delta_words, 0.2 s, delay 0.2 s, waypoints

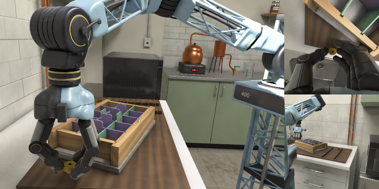R -147 270 398, 0 100 0, 97 0 23, 22, tips 0 -21 175, 30 15 176, 0 25 179, -30 15 177. Camera 331, 2 26 96, 100 -6 0

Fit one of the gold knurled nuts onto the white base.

R up 7 cw 1 close 14t500507497i500499500m500487496r500500500
